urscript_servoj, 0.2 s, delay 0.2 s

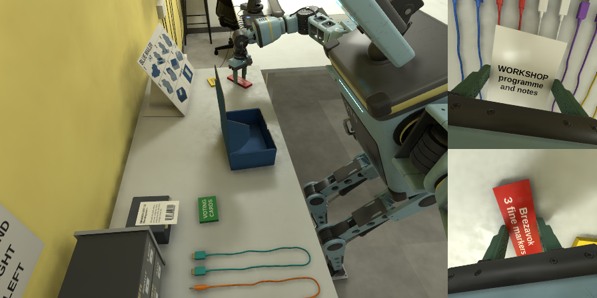R joints 123 86 -108 89 -89 76 -125, 421 -598 818, 0 0 -100, 79 61 0, 48. L joints 121 75 -96 53 -82 78 -28, 493 705 881, 17 -2 -99, -9 -100 0, 104. Torso joints 374. Base. Camera 562 625 1527, -3 -71 -70, -100 6 -3
servoj([2.1509, 1.4998, -1.8805, 1.5466, -1.5571, 1.3305, -2.1879]) # right
rq_move(144) # right
servoj([2.1037, 1.3063, -1.6782, 0.9214, -1.4301, 1.3538, -0.4902]) # left
rq_move(14) # left
set_torso([0.374])
set_base([0.000, 0.000, 0.0000])

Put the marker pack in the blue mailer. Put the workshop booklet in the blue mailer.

servoj([2.1504, 1.4992, -1.8803, 1.5454, -1.5575, 1.3300, -2.1891]) # right
rq_move(170) # right
servoj([2.1279, 1.4739, -1.6279, 1.4504, -1.5014, 1.3982, -0.3661]) # left
rq_move(45) # left
set_base([0.000, 0.000, 0.0001])
